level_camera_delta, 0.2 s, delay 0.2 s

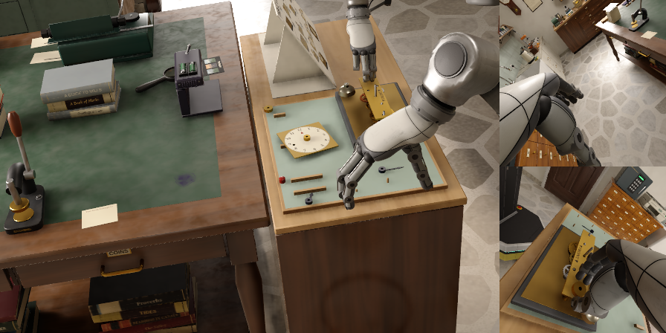R 193 1071 1787, 0 100 0, -4 0 -100, 29, tips 15 28 134, 25 73 135, 7 73 135, -11 43 71. L 118 738 891, 0 100 0, 100 0 10, 104, tips 9 10 133, 25 -112 135, 6 -113 135, -11 -113 131. Base. Camera 1172, -8 60 79, 99 13 0

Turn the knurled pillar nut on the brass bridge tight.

R500501500500500500488t501505500i500494500m500492500r500500500 L500500500500500500500 B500500500
